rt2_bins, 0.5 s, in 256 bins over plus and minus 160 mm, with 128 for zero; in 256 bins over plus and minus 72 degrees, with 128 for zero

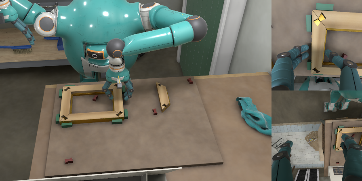R 291 -330 269, 0 0 -100, 0 100 0, 126, tips 0 -75 146, 12 74 147, -12 74 147. L 412 61 58, 0 0 -100, 0 -100 0, 43, tips 0 31 146, 12 -29 147, -12 -30 147. Base. Camera 1339 38 950, -73 7 -68, 10 100 0

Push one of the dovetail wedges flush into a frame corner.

0 128 128 128 128 128 128 0 128 128 128 128 128 128 128 128 128 159 193 140 128 128 128 173 128 128 128 128 128 128 128 128 128 128 128 128
